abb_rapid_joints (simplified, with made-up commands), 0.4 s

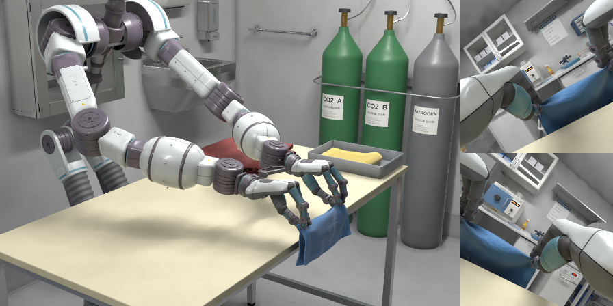R joints 80 30 -62 55 -22 -20 86, 1079 -286 70, 67 -1 -74, 74 0 67, 0, tips 22 44 154, 31 63 155, 6 64 154. L joints 82 -1 -62 41 -32 -36 87, 1078 -86 69, 67 -1 -75, -75 1 -67, 0, tips 22 -46 154, 29 -67 156, 6 -64 155. Torso joints 471. Base. Camera 1875 -1728 764, -56 78 -29, 81 58 0
T_ROB_R: MoveAbsJ [79.6,30.2,-61.7,55.2,-22.3,-20.0,86.4], v10, fine, tool0;
T_ROB_R: g_MoveTo 0.0;
T_ROB_R: Set_thumb [21.6,43.9,154.2];
T_ROB_R: Set_index [30.8,63.4,155.0];
T_ROB_R: Set_middle [6.0,63.5,154.4];
T_ROB_L: MoveAbsJ [82.3,-0.6,-62.3,41.2,-32.0,-35.7,87.3], v10, fine, tool0;
T_ROB_L: g_MoveTo 0.0;
T_ROB_L: Set_thumb [22.1,-45.6,153.5];
T_ROB_L: Set_index [29.5,-67.1,155.9];
T_ROB_L: Set_middle [5.9,-63.8,154.6];
Set_torso [471.3];
Set_base [0.0,0.0,0.0];

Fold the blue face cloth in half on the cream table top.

T_ROB_R: MoveAbsJ [76.4,32.7,-60.3,60.9,-23.2,-22.3,86.5], v80, fine, tool0;
T_ROB_R: Set_thumb [23.2,66.7,146.5];
T_ROB_R: Set_index [29.4,51.6,150.0];
T_ROB_R: Set_middle [6.4,57.9,151.5];
T_ROB_L: MoveAbsJ [79.2,2.1,-62.1,48.8,-31.8,-39.4,85.4], v80, fine, tool0;
T_ROB_L: Set_thumb [23.5,-64.2,147.3];
T_ROB_L: Set_index [28.8,-51.1,149.7];
T_ROB_L: Set_middle [6.1,-58.5,151.6];
